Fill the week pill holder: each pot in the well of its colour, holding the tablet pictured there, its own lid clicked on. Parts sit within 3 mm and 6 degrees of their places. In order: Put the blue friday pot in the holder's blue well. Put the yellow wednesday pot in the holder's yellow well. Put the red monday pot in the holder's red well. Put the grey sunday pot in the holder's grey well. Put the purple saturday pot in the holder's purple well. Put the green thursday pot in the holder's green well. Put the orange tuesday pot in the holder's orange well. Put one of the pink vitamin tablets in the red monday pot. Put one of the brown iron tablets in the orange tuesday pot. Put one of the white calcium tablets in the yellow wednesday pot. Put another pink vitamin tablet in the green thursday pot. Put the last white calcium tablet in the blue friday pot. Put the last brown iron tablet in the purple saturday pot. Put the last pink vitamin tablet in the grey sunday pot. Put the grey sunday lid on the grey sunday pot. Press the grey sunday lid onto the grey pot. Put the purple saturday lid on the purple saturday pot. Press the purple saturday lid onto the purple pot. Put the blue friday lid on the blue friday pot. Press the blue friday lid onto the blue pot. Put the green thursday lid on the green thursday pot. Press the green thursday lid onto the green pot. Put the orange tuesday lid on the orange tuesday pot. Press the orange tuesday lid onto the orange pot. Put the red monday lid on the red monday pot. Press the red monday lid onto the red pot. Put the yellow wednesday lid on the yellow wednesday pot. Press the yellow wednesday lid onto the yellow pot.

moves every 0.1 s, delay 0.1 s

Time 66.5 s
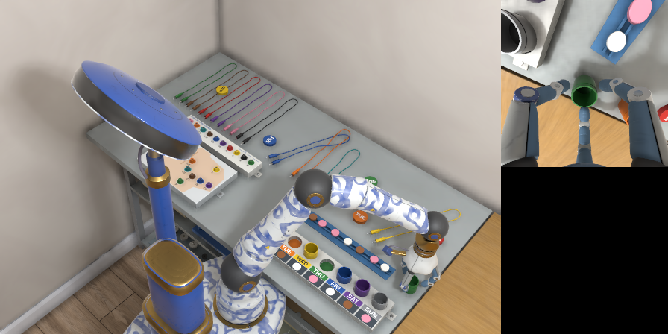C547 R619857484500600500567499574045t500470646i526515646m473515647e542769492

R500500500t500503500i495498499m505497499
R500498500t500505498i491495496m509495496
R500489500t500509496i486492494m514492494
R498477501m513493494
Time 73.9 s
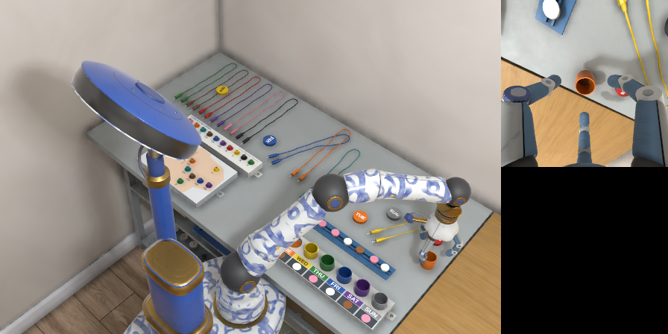C547 R635848505500600500568500573078t500453647i541523646m459523646e555781498

R503525501t500512500i490494500m510494500
R501520500500499499500t500512500i490494500m510494500
R500512500t500513500i490494500m510494500
Rt500513500i490494500m510494500
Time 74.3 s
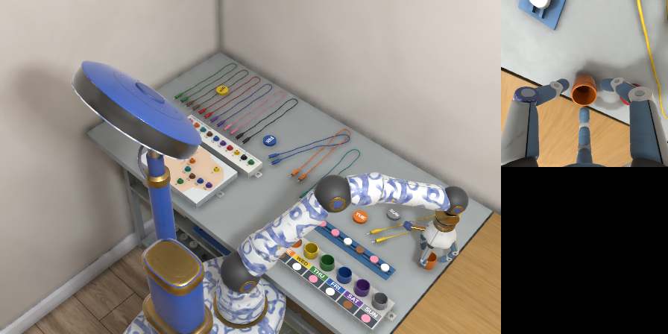C547 R636857505500600500567500574048t500469647i528516647m472516647e556782499

Rt500506500i491495500m509495500
Rt500505500i495498500m504498500
R500498500t500505498i495497498m505498498
R500488500t500509496i490495495m510495495
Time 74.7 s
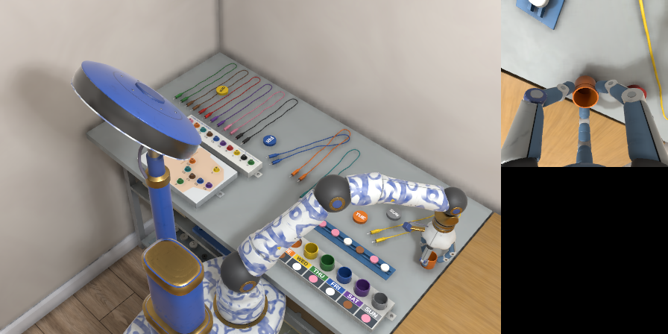C547 R636856505501600500567499574038t500475647i524514648m476514647e556782499

R497476500t500512495i485492493m515491493
R486467502
R473464504499500499500m514492494
R459473506t500510496
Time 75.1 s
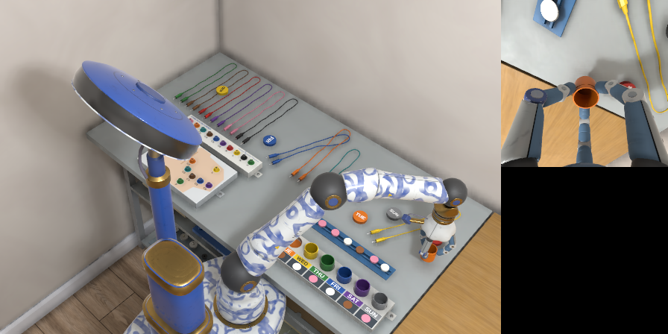C547 R630844506501600500567499574036t500476647i523514647m476514646e549776498

R450487507
R446496508500500500500
R445499508500500499500
R444500507
